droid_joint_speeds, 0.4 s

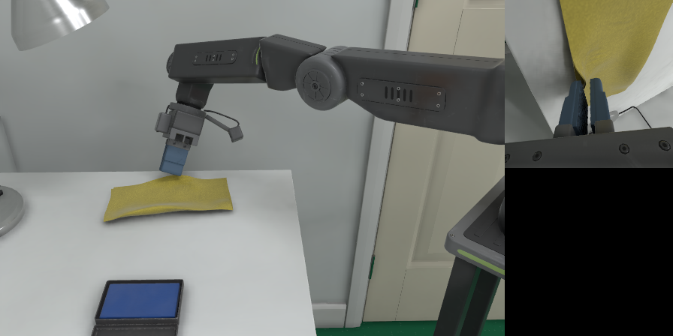R joints -4 91 14 35 84 -60, 603 103 787, -15 56 -82, -81 40 43, 8. Camera -55 561 1274, 59 -61 -53, -72 -70 0

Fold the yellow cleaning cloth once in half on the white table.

[0.01, -0.26, 0.43, -0.05, -0.22, -0.11, 0.47]
